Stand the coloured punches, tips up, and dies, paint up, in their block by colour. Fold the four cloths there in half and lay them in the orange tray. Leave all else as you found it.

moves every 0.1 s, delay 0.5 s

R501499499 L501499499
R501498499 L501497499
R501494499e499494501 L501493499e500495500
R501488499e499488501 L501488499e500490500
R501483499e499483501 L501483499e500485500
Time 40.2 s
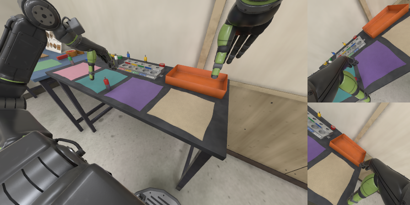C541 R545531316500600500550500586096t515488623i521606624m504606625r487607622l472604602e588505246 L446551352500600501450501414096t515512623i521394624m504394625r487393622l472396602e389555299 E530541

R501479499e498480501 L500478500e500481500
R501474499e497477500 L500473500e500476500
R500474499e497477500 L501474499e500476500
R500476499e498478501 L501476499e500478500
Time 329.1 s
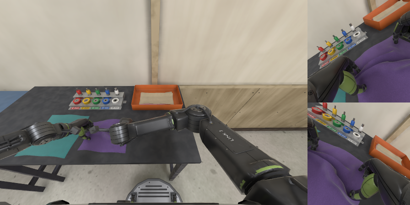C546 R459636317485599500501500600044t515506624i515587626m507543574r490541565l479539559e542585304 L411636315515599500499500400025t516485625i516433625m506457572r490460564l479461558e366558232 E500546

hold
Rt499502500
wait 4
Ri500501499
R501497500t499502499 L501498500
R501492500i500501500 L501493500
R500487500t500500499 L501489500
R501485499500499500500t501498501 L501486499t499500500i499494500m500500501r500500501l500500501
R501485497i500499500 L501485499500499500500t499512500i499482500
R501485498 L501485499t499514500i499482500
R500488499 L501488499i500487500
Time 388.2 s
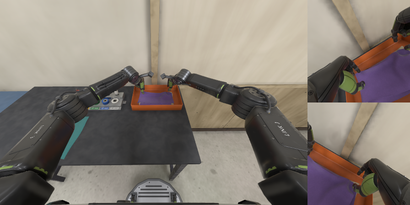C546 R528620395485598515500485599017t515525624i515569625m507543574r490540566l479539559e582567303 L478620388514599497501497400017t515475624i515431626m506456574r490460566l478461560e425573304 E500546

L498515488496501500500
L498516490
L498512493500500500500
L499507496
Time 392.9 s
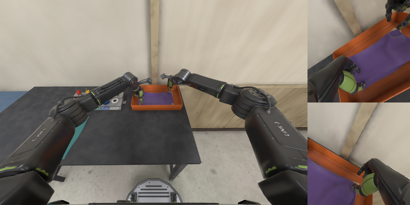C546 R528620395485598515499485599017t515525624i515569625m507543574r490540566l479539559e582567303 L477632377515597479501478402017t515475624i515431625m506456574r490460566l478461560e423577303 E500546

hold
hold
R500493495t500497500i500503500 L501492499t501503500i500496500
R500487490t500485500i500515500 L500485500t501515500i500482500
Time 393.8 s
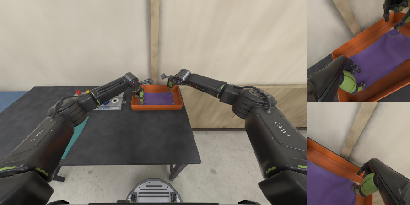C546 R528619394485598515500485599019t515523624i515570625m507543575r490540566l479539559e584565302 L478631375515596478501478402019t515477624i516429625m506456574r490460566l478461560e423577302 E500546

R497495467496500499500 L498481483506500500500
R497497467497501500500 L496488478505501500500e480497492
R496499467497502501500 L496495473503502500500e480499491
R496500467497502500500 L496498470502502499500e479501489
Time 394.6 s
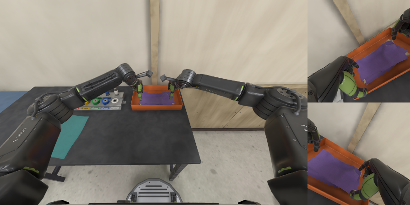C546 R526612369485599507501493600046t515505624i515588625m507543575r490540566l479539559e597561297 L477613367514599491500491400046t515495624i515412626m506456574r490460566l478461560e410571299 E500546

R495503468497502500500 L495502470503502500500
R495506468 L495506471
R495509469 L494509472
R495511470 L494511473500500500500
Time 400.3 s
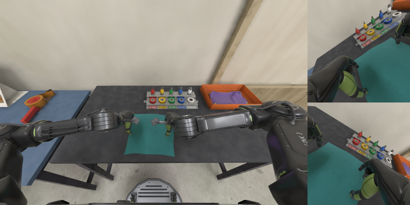C546 R518628317485599500505500600046t515505624i515588625m507543575r490540566l479539559e600571293 L469628320514599498495499400046t515495624i515412626m506456574r490460566l478461560e387581278 E500546

L501503499
hold
hold
hold
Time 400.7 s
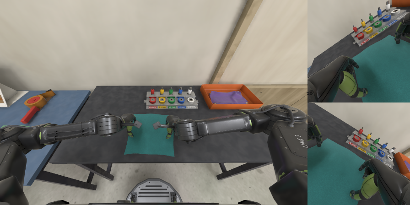C546 R519633317485599500505501600046t515505624i515588625m507543575r490540566l479539559e601574292 L471633320514599498495499400046t515495624i515412626m506456574r490460566l478461560e388584278 E500546

hold
hold
hold
L501498500
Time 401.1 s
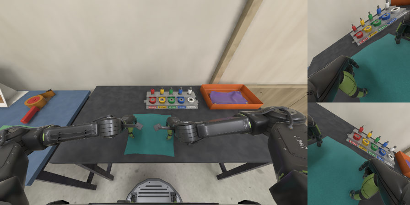C546 R520634317485599500505501600046t515505624i515588625m507543575r490540566l479539559e602575291 L471635319514599498495499400046t515495624i515412626m506456574r490460566l478461560e388585278 E500546

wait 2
L500499499
hold
R500501499 L500501499
R501502499 L500502499
R501503499 L500503499
R501503499 L500503499
R501503499 L500503498
R501503499 L500503498
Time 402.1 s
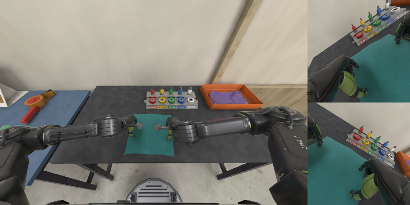C546 R520634317485599500505500600046t515505624i515588625m507543575r490540566l479539559e601575291 L471634320514599498495499400046t515495624i515412626m506456574r490460566l478461560e389585278 E500546

hold
hold
L501500500i499500500
hold
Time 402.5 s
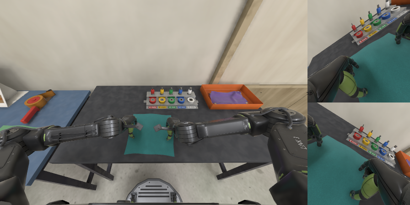C546 R520636317485599500505500600046t515505624i515588625m507543575r490540566l479539559e602576291 L471636320514599498495499400046t515495624i515412626m506456574r490460566l478461560e389586277 E500546

Rt500506500i500495500 Lt500493501i499504500
R500500500499500500500 L500500499t500494501i500504500
Lt500495500
Rt500505500i500495500 Li500504500
Rt500505500i500495500 Li500504500
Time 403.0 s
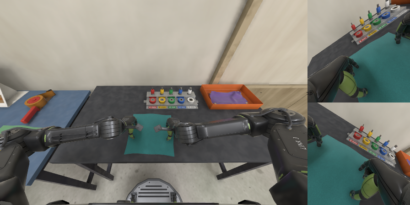C546 R520636317485599501505500600046t515505624i515588625m507543575r490540566l479539559e602576291 L471637320514599498495499400046t515495624i515412626m506456574r490460566l478461560e389586277 E500546

Ri500495500 Lt500497500
Ri500494500 Lt500496500i500505500
hold
Ri500497500
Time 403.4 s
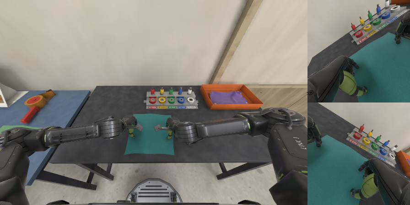C546 R520636317485599500505501600038t515511624i515586625m507543575r490540566l479539559e602576291 L471637320514599498495499400039t515489624i515414625m506456574r490460566l478461560e389586277 E500546

Rt501506500i501492500m500500498r500500498l500500499
Rt501510499i501489499m500500497r500500497l501500497 Lt501494500i501508500m500500497r500500498l501500498
Ri501489499m500500497 Lt501491499i501511499r500500497
Rt500509499i501490499m500500497r500500497 Lt500491499i501511499m500500497l501500497
Rm500500497r500500497l500500498 Lt500491499i501511499m500500497r500500497l501500497
Rt500502500i500496500m500500497l500500498 Li500506500m500500497r500500497
Rt499489501i499506501m499500504r500500504l500500502 Lt500497500m500500497r500500497l500500498
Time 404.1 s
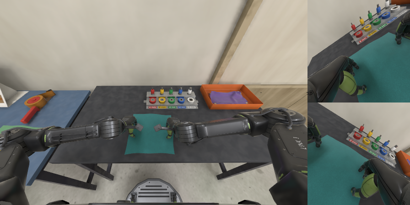C546 R520636317485599500505501600032t515516624i515582625m507544574r490540565l479539559e602576291 L471637320514599498495499400036t515486624i515415625m506456574r490460566l478461560e389586277 E500546

Ri499508501 Lm500500497r500500497l500499498
Ri499509501m500500505 Li500503500r500499498
Rl500500502 Li500502500l500499500
R501501500i499508500 Lt500501500m500500501r500499501l500500501
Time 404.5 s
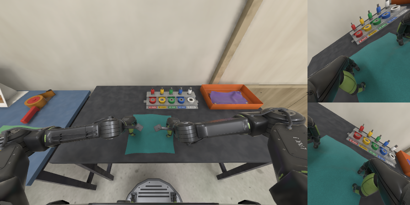C546 R520636317485599500505501600018t516525623i516573625m507544570r490540561l479539556e602576291 L471637320514599498495499400020t515476623i516426625m506456570r490460562l479461556e389586277 E500546

Ri499508500 Lm500500503r500500502l500500502
Ri499509500 L500500499501500500500i500501500r500500503l500501502
L500500499502500500500t500501501m500500503l500501502
Ri500509500 L500500499502500500500m500500502r500500502l500500502
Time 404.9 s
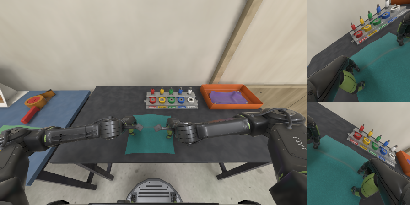C546 R520636317485599500505501600030t515515624i515576625m506543574r490540566l479539558e602576291 L471637320514599498495499400018t516475624i515427625m506456567r490460560l479460554e389586278 E500546

R501501501 Lm500500502
Lm500500502r500500502
Ll501500501
hold
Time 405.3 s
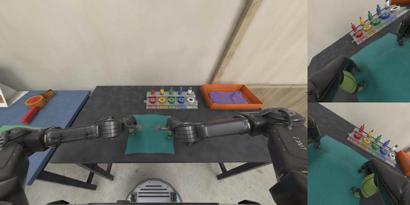C546 R520636317485599500505501600032t514514624i515578625m506543574r490540566l479539559e602576291 L471637320514599500495500400018t516475624i515427625m506456570r490459562l479461556e389587277 E500546

Rt501505500i500492500 Lt500497499i500504499
Ri500490500 Lt500493499i501509499m500500498r499500498l500500498
Rt500505500i500495500 Lt500491498i501510498m500500497r500500497
Rt500504500i499500500 Lm500500497l500500498
Rt500504500i500501500 Li500503500m500500497r500500497l501499498
Lt500499500i500499501m500500497r500500497l501499498
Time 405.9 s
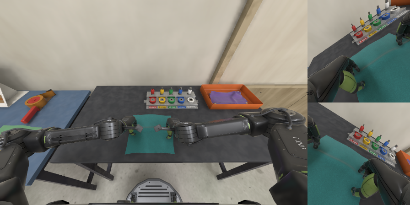C546 R520636317485599500505501600033t515514624i515580625m506543574r490540566l479539559e602576291 L471637320514599500494501400018t516475624i515428625m506457572r490459565l479460558e389587277 E500546

Rt500504500 Lt500501501i499497501m500500497l500500498
Rt500502500i500496500m500500499 Lm500499499r500499499l500500499
Rt500506499i501491499m500500497r500500498l500500498 Lt500502501m500500501r500499501l500500501
Rt500508498i501488498r500500497 Lm500500503l500500502
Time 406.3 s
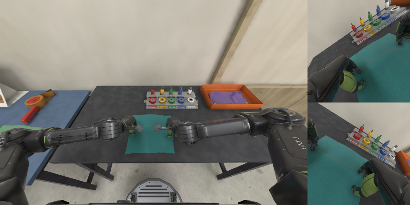C546 R520636317485599500505501600026t515519624i515577625m506543574r490540566l479539559e602576291 L471637320514599500494501400007t516469623i516437623m506457569r490459562l479460556e389587277 E500546

Rt500508498i501488498m500500497l501500497 Lt500502501i500499501m500500503r500500502
Rt501506499i501491499m500500497r500500497 Lt500503501m500500503r500501502l500501502
Ri500494499m500500497r500500497l501501498 Lm500500503r500501503
Rt500504500i500494499m500500497l500500498 Lt500502501l500501502
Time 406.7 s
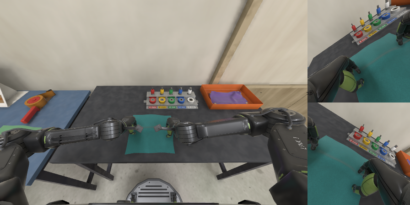C546 R520636317485599500505501600023t515522624i515577625m506543574r490540566l479539559e602576291 L471637320514599500495501400007t516468623i516435624m506456566r490459559l479460554e389587277 E500546

Rm500500497r500500497l500500498 Lm500500502
Rt499500500i500498500m500500497l500500498
Rt500498501i500500501m500500497r499501498l500501498 Li499501500r499500501
Rt500497501i500501501m500501499l500501499 Lm500500501l501500501
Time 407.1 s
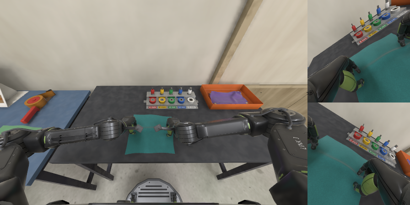C546 R520637317485599500505501600010t516531622i516568624m507543570r490540562l479539556e602576291 L471637320514599500495501400008t516468624i516434625m506456570r491459562l478460556e389587277 E500546

Rm500500501r499501501l500500501 Lt500502500
Rm500500503r500500502l500500502 Lt500501500
Rt499498501i499501501m500500504r500500503l500499503
Rm500500504r500500503
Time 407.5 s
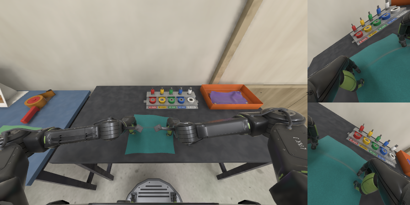C546 R520637317485599500505501600006t516533623i516565624m507544566r491540559l479540553e602576291 L471637320514599500495501400008t516468624i516434625m506457572r491460564l478461558e389587277 E500546

Rt500503500i500497500 L500497498
R500501499501500500500t501508498i501492498m500500498r500501498l501501499 L500492497
Rt501509498i501492498l501501498 L500491498501500500500
Rm500500497 Lt499508501i500496500m500500502r500500501l500500501
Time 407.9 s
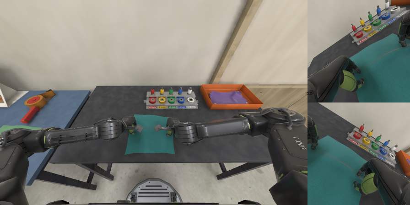C546 R520637317485599500505501600008t516531623i516565624m507544568r490541561l478540555e602576291 L471637320514599501495501400007t515468624i515434626m506457573r490460565l479461559e388587277 E500546

Rm500500497r500501497l500501498
Rt500504499i500496499m500500497l500501498 Lt500507500
Rr500501497 L500499499
Rt501505499i501496499m500501498l500500498
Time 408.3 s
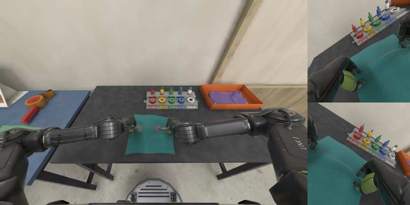C546 R520637317485599500505500600002t516535623i516560624m507544568r490541560l479540555e602576291 L471635319514599501494502400008t515468624i515434625m506457573r490460565l479461559e388586277 E500546

Rr500501498 Lt500512500i500488500
Ri501496499l500500499 Lt500518500i500481500
Rt501504499
Rt501504499
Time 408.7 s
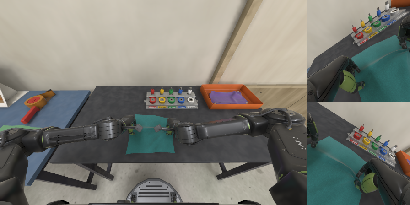C546 R520637317485599500505500600000t515537623i516559624m507544564r490542558l478542552e602576291 L471635319514599501495502400018t515476624i515430626m507457575r490460566l479461560e388586277 E500546

Ri500497500
Rt501504499
Lt500501500
Rt501505499i500496499
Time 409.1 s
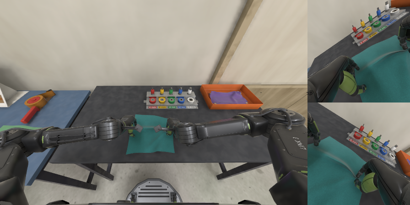C546 R520637317485599500505500600000t515538623i517557623m507545563r490543556l478542551e602576291 L471634319514599501495502400041t515491624i515414626m507457575r490460566l479461560e388586277 E500546

Rt501506499
hold
Ri501496499
Rt501507498i501495499
hold
hold
Ri501494498
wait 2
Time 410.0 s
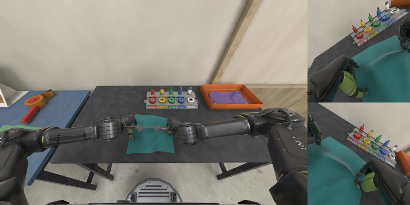C546 R520637317485599500505500600000t515539623i517555624m507545563r490543556l478542551e602576291 L471635319514599501495502400046t515495624i515412626m507457575r490460566l479461560e388586277 E500546

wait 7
L501499499
L502500499
L503501499499500500500
L504503499
L503503499499500500500
L502503499
L501503499
L500502499
hold
